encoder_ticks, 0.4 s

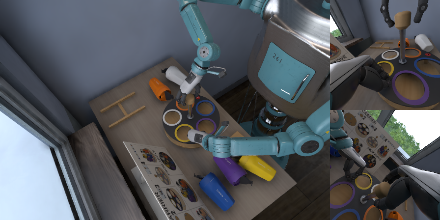R joints 113 42 -125 126 49 -64 98, 447 -172 218, -1 0 -100, 100 -1 -1, 52, tips 15 13 124, 21 80 125, 4 80 125. L joints 44 1 -40 60 63 -63 -13, 479 -70 82, -37 -33 -87, -66 75 -1, 0, tips 14 -38 124, 21 -48 125, 5 -47 123. Torso joints 420. Base. Camera 768 298 1015, -21 -51 -83, -83 54 -12
3331,2530,626,3481,2604,1324,3163,52,15,13,124,21,80,125,4,80,125,2545,2057,1592,2731,2763,1328,1896,0,14,-38,124,21,-48,125,5,-47,123,420,0,0,2048

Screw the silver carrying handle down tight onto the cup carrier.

3375,2623,561,3409,2788,1676,2555,52,15,13,124,21,80,125,4,80,125,2544,2058,1591,2728,2762,1327,1894,0,14,-42,123,22,-50,125,4,-49,125,419,0,0,2048
